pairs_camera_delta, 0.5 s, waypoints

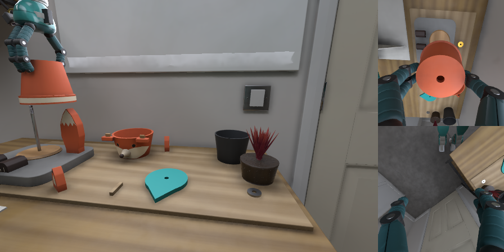R 316 -183 -16, 0 97 23, -69 -16 70, 126, tips 0 -75 146, 12 74 147, -12 74 147. L -379 -154 463, 0 98 22, 15 -22 96, 80, tips 0 49 145, 12 -48 147, -12 -49 147. Base. Head 46 13. Camera 225, 0 -97 -22

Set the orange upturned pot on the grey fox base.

R: position x=+0 y=+0 z=+0 | L: position x=-54 y=+73 z=+15 rotation rx=+0.1 ry=-0.1 rz=+0.3 grip=-15 thumb thumb_x=+0 thumb_y=-37 thumb_z=-8 index index_x=+0 index_y=+30 index_z=-4 middle middle_x=+0 middle_y=+30 middle_z=-4 | base forward=+0 left=+0 turn_left=+0.0 | head pan=-0.1 tilt=+0.0
